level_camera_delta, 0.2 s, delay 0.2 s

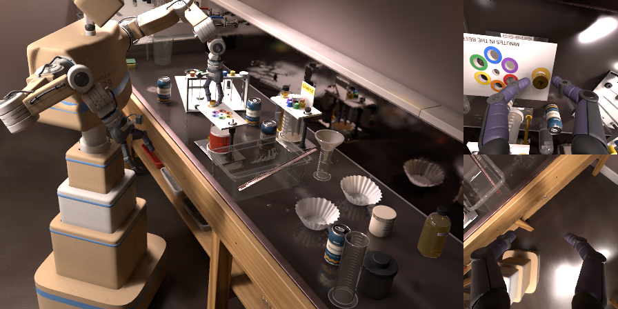R -212 811 1340, 57 82 2, -23 18 -95, 84, tips 0 -51 146, 0 50 146. L -18 862 1906, -1 100 1, -61 -1 79, 36, tips 0 27 146, 0 -26 146. Base. Camera 1059, 3 50 86, 100 -7 0

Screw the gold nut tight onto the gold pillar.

R500500500500500500501t500500500i500500500 L500499500500436499501i500499499
